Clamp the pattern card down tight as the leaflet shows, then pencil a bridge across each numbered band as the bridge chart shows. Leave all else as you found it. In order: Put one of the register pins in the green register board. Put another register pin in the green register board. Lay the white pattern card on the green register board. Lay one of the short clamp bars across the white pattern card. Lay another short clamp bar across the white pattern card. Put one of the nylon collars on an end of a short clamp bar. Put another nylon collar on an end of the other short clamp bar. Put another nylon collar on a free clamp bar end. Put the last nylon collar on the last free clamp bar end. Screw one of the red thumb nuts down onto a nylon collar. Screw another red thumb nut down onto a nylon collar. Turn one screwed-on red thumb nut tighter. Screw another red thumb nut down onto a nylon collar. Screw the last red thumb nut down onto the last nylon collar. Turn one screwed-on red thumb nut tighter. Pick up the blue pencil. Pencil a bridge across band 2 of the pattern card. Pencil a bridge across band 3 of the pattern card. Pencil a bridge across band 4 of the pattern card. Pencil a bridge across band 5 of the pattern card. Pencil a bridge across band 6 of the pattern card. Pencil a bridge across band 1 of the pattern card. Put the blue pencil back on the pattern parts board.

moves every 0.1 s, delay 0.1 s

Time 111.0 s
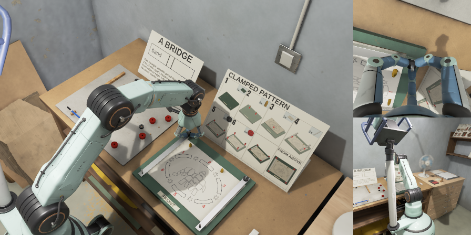C550 R514776456501600501586499552014t500484632i514507632m487507631e455676404

Rt500501500i499500500m501500500
Rt500498500i501501500m499501500
Rt500496500i503502500m497502500
Rt500496500i504502500m497502500
Ri503501500
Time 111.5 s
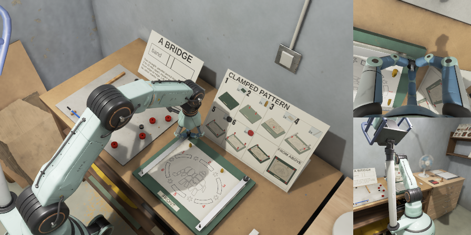C550 R514776456501600501586499552020t500481632i515509632m485508632e455676404

Rt500498500
hold
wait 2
R500491500t500498501i503502501m497502500
R498481501t500497501i504503501
R489473503i503502500m497502500
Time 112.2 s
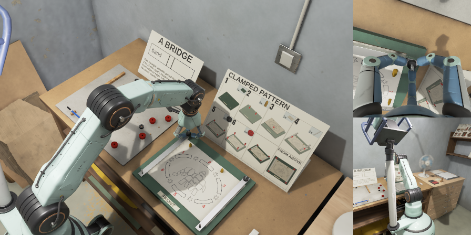C550 R514774456501600501586499552027t500478632i519510632m482510632e454674403

R476471507t500499500i501501500
R461479511
R449490515
R444497516500500501500
R443499515
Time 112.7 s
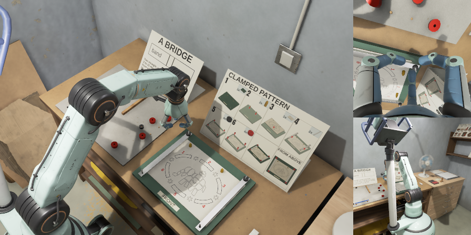C550 R495763461501600501586498552031t500476632i521512632m480512632e441664401

R443502516
R445507515
R456516512
R469524509
R483525505
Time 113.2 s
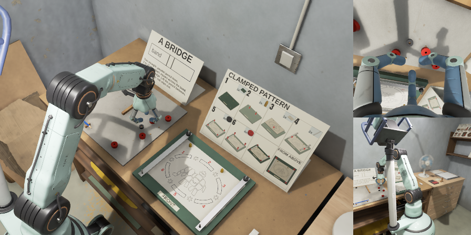C550 R468768469501600501586498552031t500476632i521512632m480512632e432661403

R493521502
R499512500
hold
hold
hold
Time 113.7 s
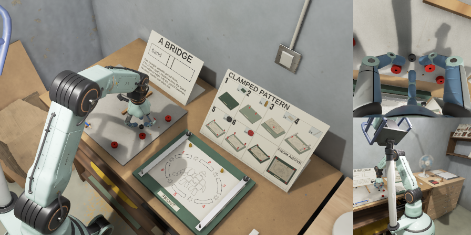C550 R465775470500600501586499552031t500476632i521512632m480512632e433663405

R500507500
R500515500
R501517500
R501515500
R500509500
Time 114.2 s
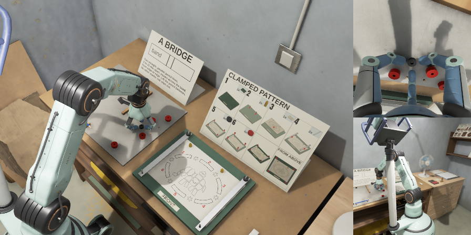C550 R465782470500600501586499552031t500476632i521512632m480512632e435665408

hold
hold
Rt500505500i496498500m504498500
hold
Rt500505500i496498500m504498500
Rt500503500i496498500m504498500
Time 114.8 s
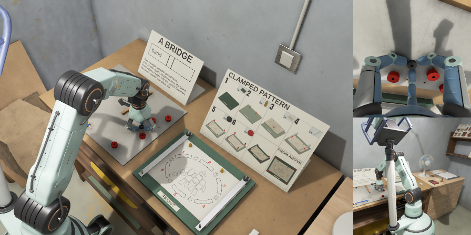C550 R465783470500600501586499552024t500481632i518510632m483510632e435666408

Rt500503500i496498500m504498500
Rt500503500i496497500m504497500
Rt500504500i496497500m504497500
Rt500500499i498499499m501499499
Rt500502498i496498497m504498497
Rt500504496i493496494m507496494
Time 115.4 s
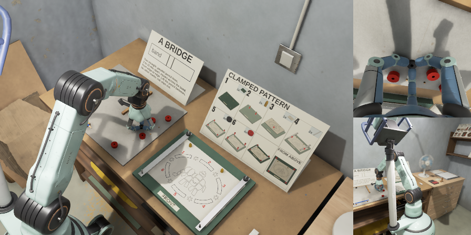C550 R465782470500600501586499552016t500483633i514508633m486508633e435666408

hold
Ri494497496m506497496
hold
hold
R500488499
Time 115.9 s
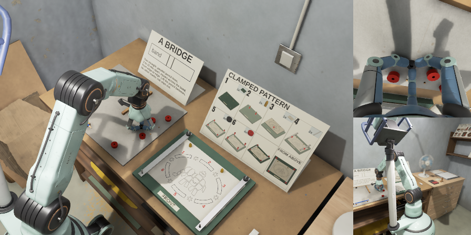C550 R465783470500600501586499552014t500484631i513508631m487508632e435666408

R502475497
R507463487
R513460475
R520469460
R527484448
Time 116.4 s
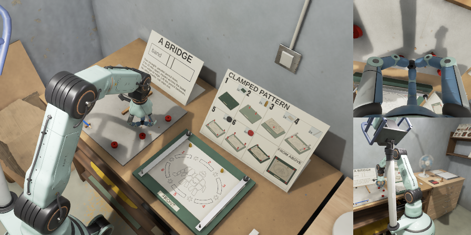C550 R469767462500600502586499552014t500484631i513508631m487508632e431657396

R531492441
R531495441
R531496440
R531497440
R531499440
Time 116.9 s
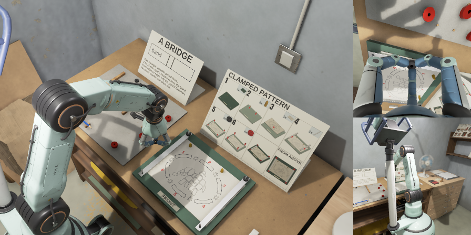C550 R485763430500600502586499552014t500484631i513508631m487508632e430651382

R531500440
R531501441
R531502441t500503498i495496497m505496496
R532504439
R531505440
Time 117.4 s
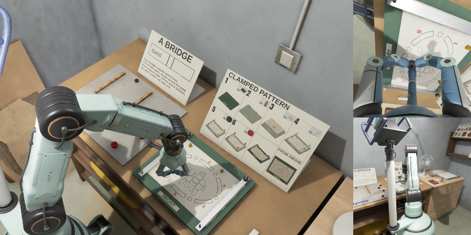C550 R502763398500600502585499552015t500484631i513507632m487507631e435651376

R532505439
R531506441
R529506445
R526506451
R518510465
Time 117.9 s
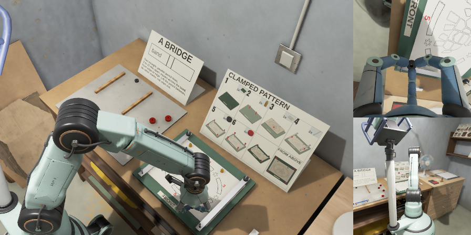C550 R516765369500600502585499552015t500484631i513507632m487507631e444655370

R510513481
R504509493
hold
hold
R501500500
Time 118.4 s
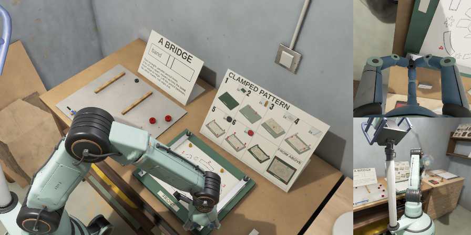C550 R522769359500600501585499552015t500484631i513507632m487507631e451658367

R501501500
R500503500500499500500
R500504499
R500505499
R500505500
R500505501
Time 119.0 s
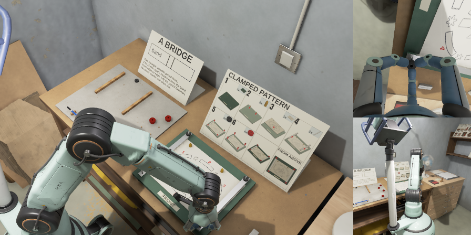C550 R522771359500600501585499553015t500484631i513507632m487507631e452658367

R500506500
R500506500
R500505500
R499505500
R499506500
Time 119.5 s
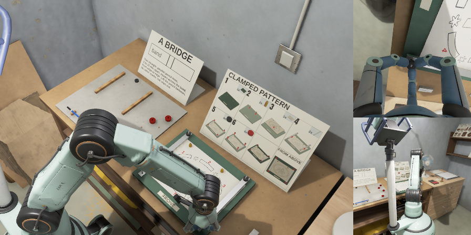C550 R522774359500600501585499553015t500484631i513507632m487507631e453659367

R500505500
R501505500
R500504500
R500503500
R500502500
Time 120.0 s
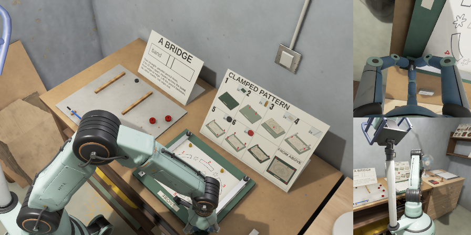C550 R522776359500600501585499553015t500484631i513507632m487507631e454660367

hold
Rt500504498m504496497
hold
Rt500503499i496498498m503497498
Rt500501499i499499499m501499499
Rt500499500i501500500m499501500
Rt500497500i503502500m498502500
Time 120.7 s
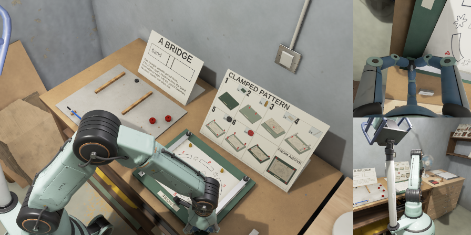C550 R522777359500600501585499553017t500482631i514507631m486507631e454660367

Rt500496500i503502500m497502500
hold
hold
Ri502501501
Rt500499501
hold
Rt500499501i502501501
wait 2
R500491500t500496502i505503502m497502501
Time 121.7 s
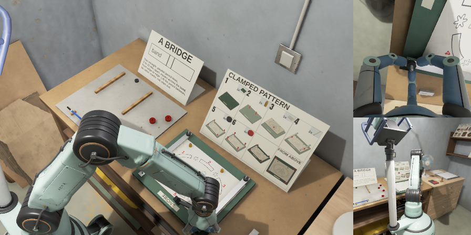C550 R522777359500600501585499553023t500479631i517509631m484509631e454660367

R500479501t500495502i506504502
R499467507t500498501i503502501m497502501
R497463515i500501500
R493471533t500501500i499500500
R490483548
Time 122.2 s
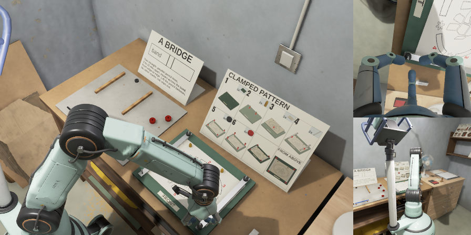C550 R520762366501600501585499553031t500476633i521512633m480511632e445655370

R489491550
R491494544
R493495534
R495497523
R498499512
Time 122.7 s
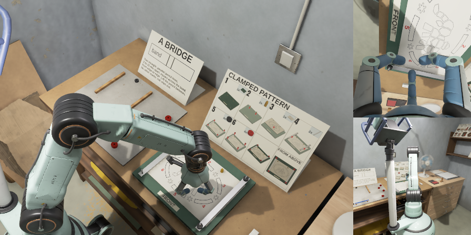C550 R516758387501600500585499553031t500476633i521512633m480511632e441653375

hold
hold
hold
B500501500
B500505500
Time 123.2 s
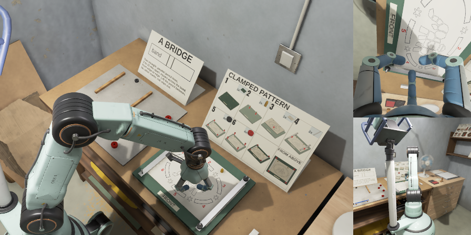C550 R516758388500600501585499553031t500476633i521512633m480511632e441654375

R499500500 B500510500
B500516500
B499521500
B499525500
B499529500
